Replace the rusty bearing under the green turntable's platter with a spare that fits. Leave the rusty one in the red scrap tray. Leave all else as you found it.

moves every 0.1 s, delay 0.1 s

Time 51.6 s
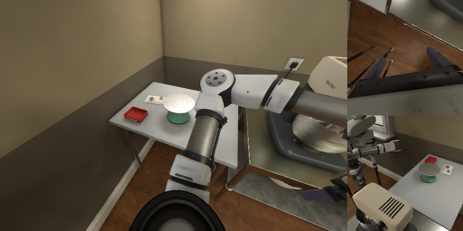C542 R602589273504599516597493524110e534543323

hold
R494499505500501499500
R484498513500502498500
R472497522499503496500
R463496529499505495500
R459496533499506495500
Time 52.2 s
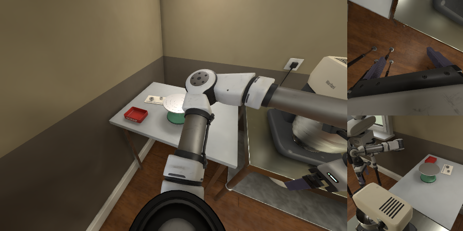C542 R593588279508598515597488521110e524545327

R458496534500506494500e428512509
R457496534500505494500e425515503
R457496534500503494500e427521498
R458497535500502493500e423520489
R458498535500502492460e425526483
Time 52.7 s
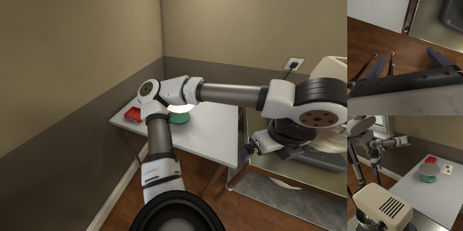C542 R573585296520597514597478512110e487554331

R458499534500501491460
R459500535500500491460
R459502535501499490500
R458502535502497489460
R458503535503496488460e459554463
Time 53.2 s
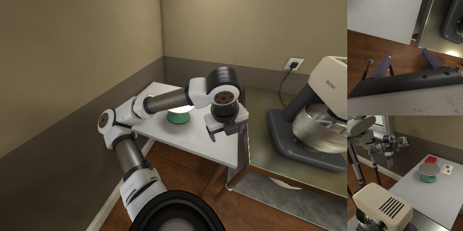C542 R548585316539591515591460511078e451575320

R459505536503495488469e468555462
R461507535504493487500e475555460
R462507534505492486500
R464508533506491485500
R466509532506489485500
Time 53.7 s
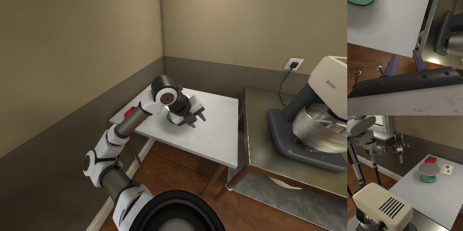C542 R526588335558577526576437517040e434604299

R469510529506489486500
R472511526507489486500
R475511524507488486500
R478510522507488487500
R479511520508488487500
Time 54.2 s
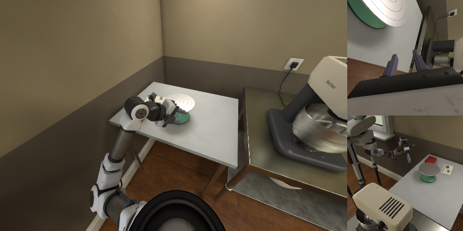C542 R511594349568555548552417521040e437630279

R480512519508488487500
R482512517508488487500
R484511516509488488500
R485511514509488488500
R485511513509488488500
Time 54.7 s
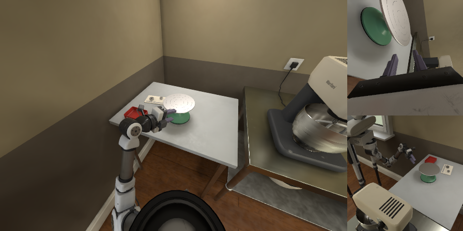C542 R501600359566530569527405516040e454652264

R485511513509487488500
R486511513509487489500
R487510511508489490500
R490508508507492492500
R493506505505494494500
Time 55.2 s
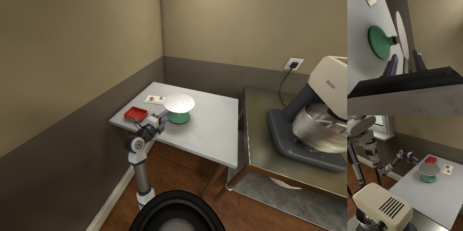C542 R493606365553505585504400503040e482666256

R496503503
R498501501501499499500
hold
hold
hold
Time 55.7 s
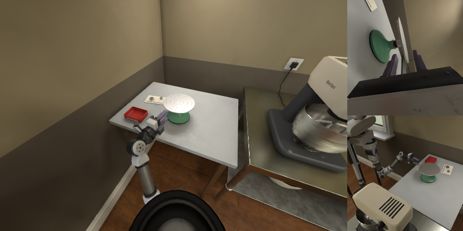C542 R492607366549500587500400500040e491668254

hold
R506501508
R512503515
R516504521
R517503524500500501500
R516501525
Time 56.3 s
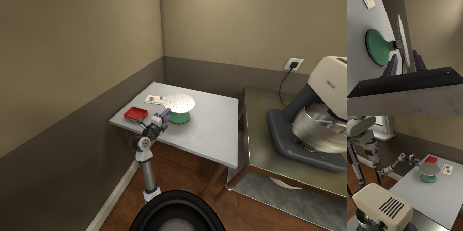C542 R497608373550500587500400500040e488667256

R514500524
R511501520
R508501514
R504500507
hold
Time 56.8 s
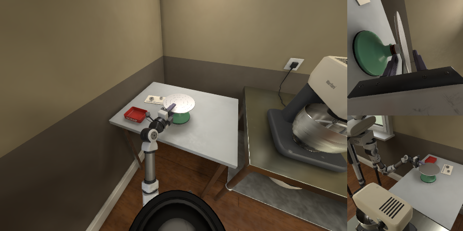C542 R503608383550500587501400500040e479664261

R500500500
R500500500500500500460
hold
hold
hold
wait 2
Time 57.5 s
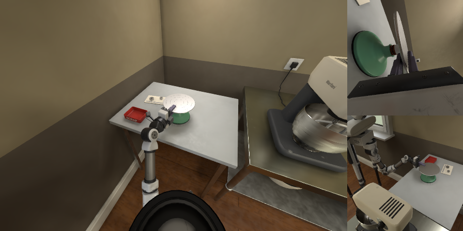C542 R503608384550500587501400499007e479664262

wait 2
R500499500
R500493500
R500486500
R500479499
R500477499
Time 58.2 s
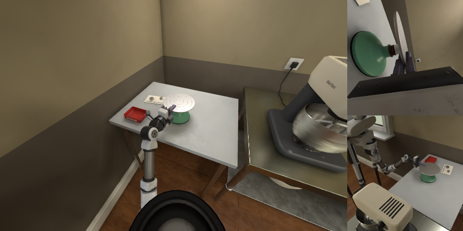C542 R503606384550502587502400501005e476663263

R500480499e486493506
R500485500e489494504
R500491500
R500495500502500499500
hold
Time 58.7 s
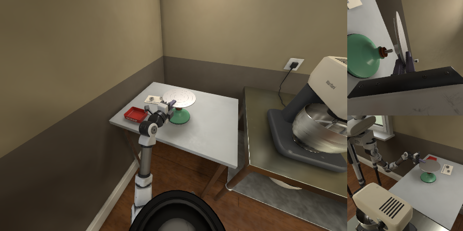C542 R503598384550501587502400501005e469659267

hold
R503501487502504499500
R505504472502508499500
R507506459501511499500
R508508450501513499500
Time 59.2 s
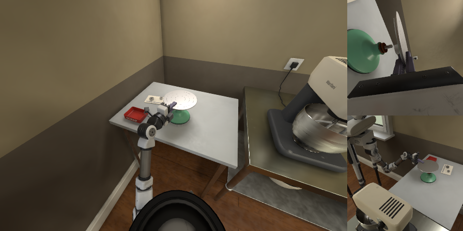C542 R504599378555500584501400500005e472661264

R510508446502515499500
R511509445502516499500
R510514450502515499500
R508522458501513499500
R505534472501508499500
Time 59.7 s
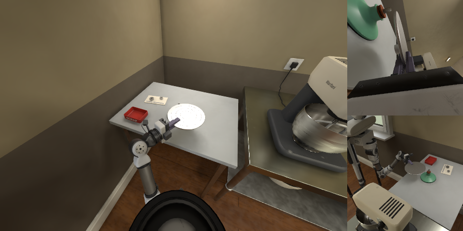C542 R509606351575501566501400499005e494668254

R503543485e570496499
R502541494e556494500
R502531498e535494499
R501522499e520495499
R501514499e513496499
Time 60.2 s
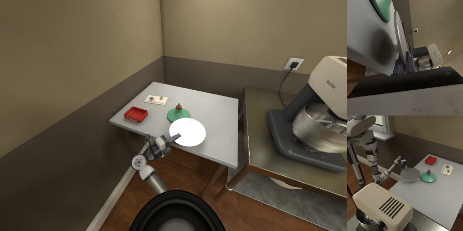C542 R510625343579501561501400500005e522667252

R501508500e508498500
R500504500
hold
R500501500
hold
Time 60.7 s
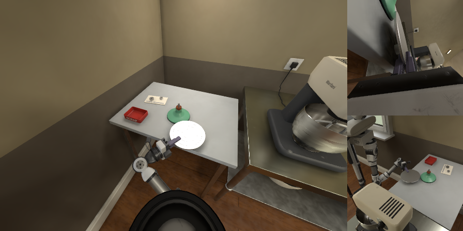C542 R510630343579499561500400499006e526666252

hold
hold
R500500500499500501520
hold
hold
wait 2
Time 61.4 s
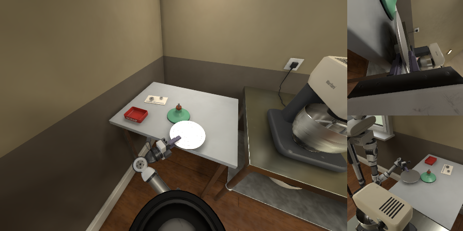C542 R510630343579500561501400499025e526666252

hold
R498500499
R489500492
R479499484
R471494478500500501500
R469488477501501504500
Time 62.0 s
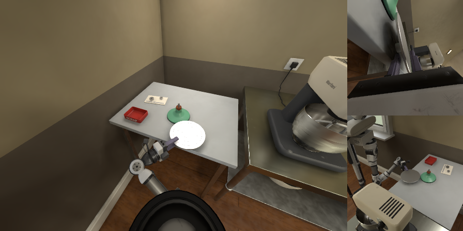C542 R506629339579501561501400500025e524666252

R479477486503501511500
R492470498504501516500
R499474508504501518500
R499483513505501519500
R497490516506500519500
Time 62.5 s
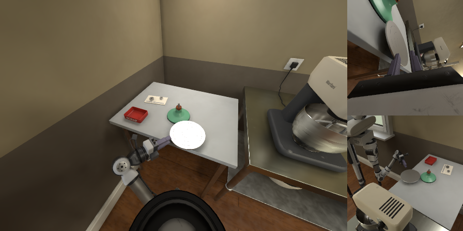C542 R497618335578515560522403495025e500669252

R496494519506500518500e452491502
R497495520506501518500e453489504
R496496521505500518530
R497496523506500518500
R498496523506500518500
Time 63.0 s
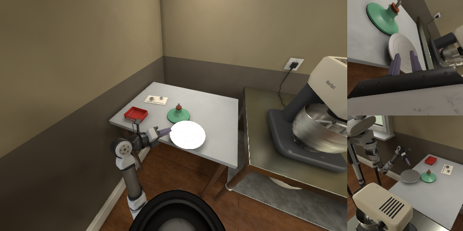C542 R495614344570535562554417485025e474664255

R499496524505500518500
R499496525505500519500
R501497526505500519500
R502497526505500518500
R505497528505500518500
